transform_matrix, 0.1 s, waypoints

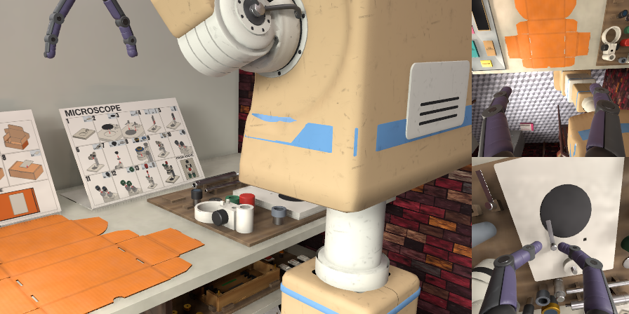R 438 -360 70, -2 2 -100, 23 97 2, 25, tips 0 -22 146, 0 20 146. L 350 290 439, 0 0 -100, 0 -100 0, 126, tips 0 75 146, 0 -74 147. Base. Camera -399 668 452, 70 -67 -24, -69 -73 1
right matrix: -0.973 0.231 -0.017 0.438 0.231 0.973 0.023 -0.360 0.022 0.019 -1.000 0.070; gripper: 0.025; thumb: 0.000 -0.022 0.146; index: 0.000 0.020 0.146
left matrix: 1.000 0.000 -0.002 0.350 0.000 -1.000 0.001 0.290 -0.002 -0.001 -1.000 0.439; gripper: 0.126; thumb: 0.000 0.075 0.146; index: 0.000 -0.074 0.147
base: 0.000 0.000 0.000

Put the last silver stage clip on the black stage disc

right matrix: -0.970 0.241 -0.027 0.387 0.240 0.971 0.020 -0.392 0.031 0.013 -0.999 0.076; thumb: 0.000 -0.021 0.146; index: 0.000 0.021 0.146
left matrix: 1.000 0.000 0.000 0.351 0.000 -1.000 0.001 0.290 0.000 -0.001 -1.000 0.438
base: 0.000 0.000 -0.001
